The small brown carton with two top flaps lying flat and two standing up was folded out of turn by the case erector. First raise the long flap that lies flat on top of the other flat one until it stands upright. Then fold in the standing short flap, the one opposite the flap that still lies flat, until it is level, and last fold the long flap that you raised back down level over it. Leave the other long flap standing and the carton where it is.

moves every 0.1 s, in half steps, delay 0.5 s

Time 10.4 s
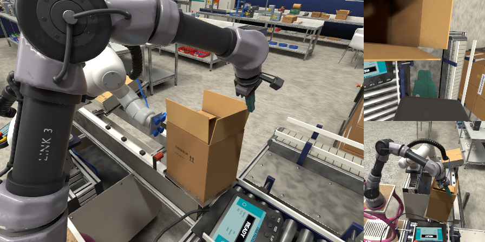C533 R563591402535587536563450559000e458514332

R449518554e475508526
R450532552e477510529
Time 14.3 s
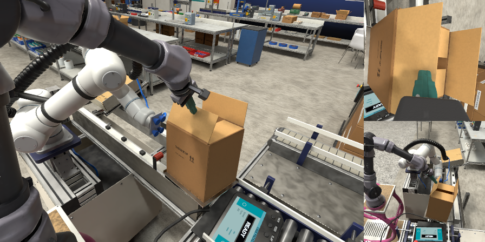C533 R517597411532582547559444558000e440506312

R501516497e508504507
Re504502503
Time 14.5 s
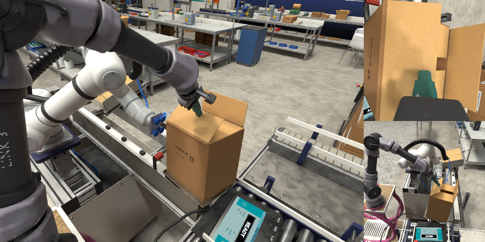C533 R523605415532582547559444558000e442509324

hold
hold
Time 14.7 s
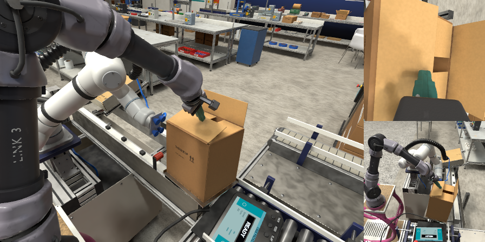C533 R525610416532582547559444558000e444510327

R490456494500500500540
R482412486500500500540
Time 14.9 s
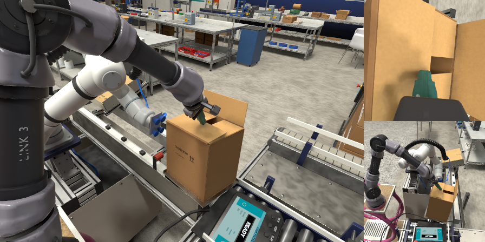C533 R526613416532582547559444558000e445510328

R473388473500500500540
R469394460500500500540
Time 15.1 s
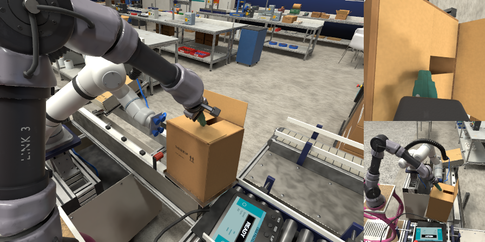C533 R526613416532582547559443558000e445511328

R465398451500500500540
R462404445500500500540
R465416448498500501540
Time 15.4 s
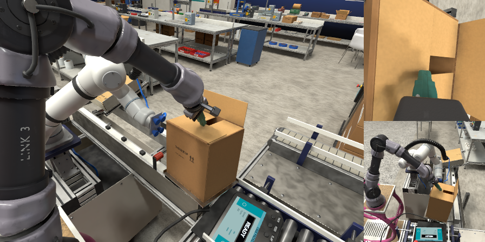C533 R525608415532582547559443558000e442509323

R470430452
R481458471500500500500
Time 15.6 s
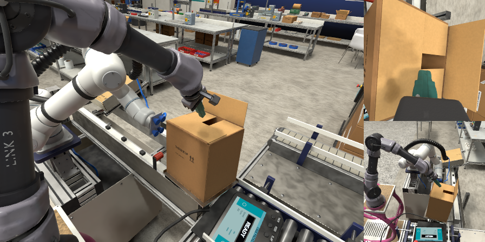C533 R522597412532582547559443558009e440506313

R489482487
R496498500
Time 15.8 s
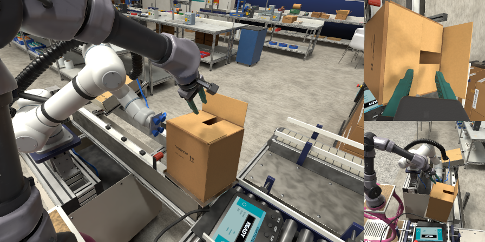C533 R518587407532582548559443558054e441504301

hold
hold
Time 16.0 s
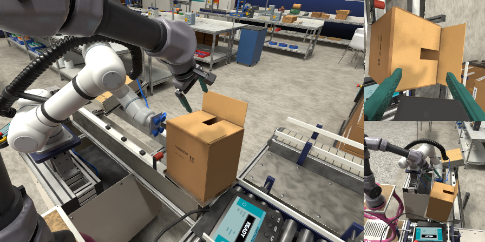C533 R516580403532582548559443558080e443504295

hold
hold
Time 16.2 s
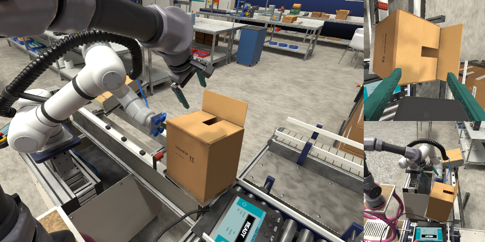C533 R514575399532582548559443557080e444504287

R497498499
hold
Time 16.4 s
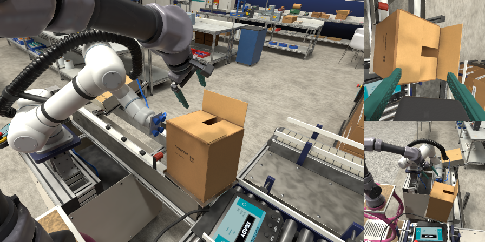C533 R514575399532582548559443557080e444504287

hold
hold
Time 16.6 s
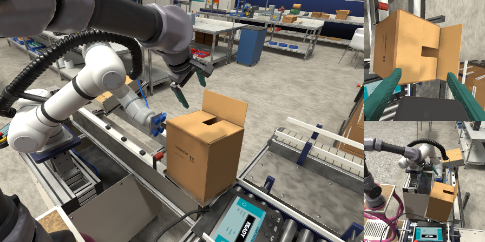C533 R514575399532582548559443557080e444504287

hold
hold
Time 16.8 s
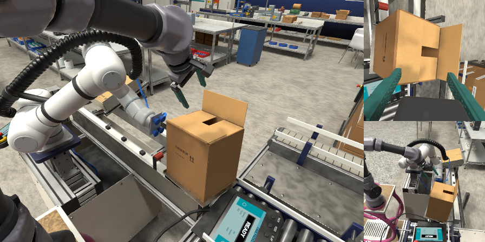C533 R514575399532582548559443558080e444504287

hold
hold
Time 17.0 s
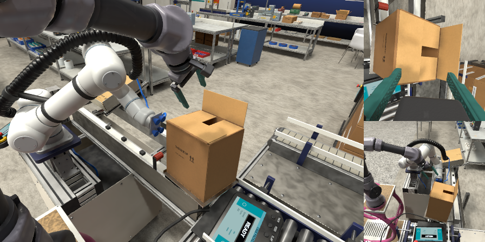C533 R514575399532582548559443558080e444504287

hold
hold
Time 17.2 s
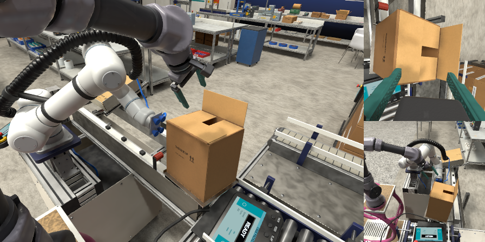C533 R514575399532582548559443558080e444504287

done
